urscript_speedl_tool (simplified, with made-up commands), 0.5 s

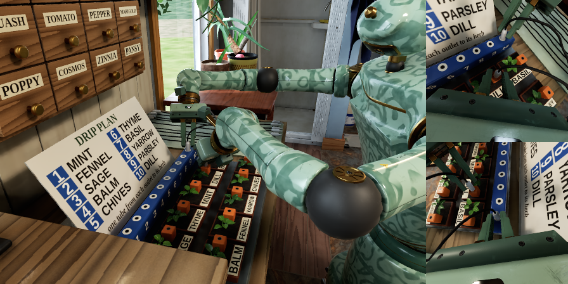R -78 403 818, 0 73 -68, -100 0 1, 16. L -20 403 709, -34 73 60, 87 -1 50, 22. Base. Camera 463, 0 44 90, 100 1 0

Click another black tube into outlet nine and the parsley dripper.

right: speedl(in_tool([0.016, 0.000, -0.036, 0.00, 0.00, 0.00]), a=5)
right: rq_move(207)
left: speedl(in_tool([0.015, 0.000, -0.036, 0.00, 0.00, 0.00]), a=5)
left: rq_move(205)
set_base([0.000, 0.000, 0.000])
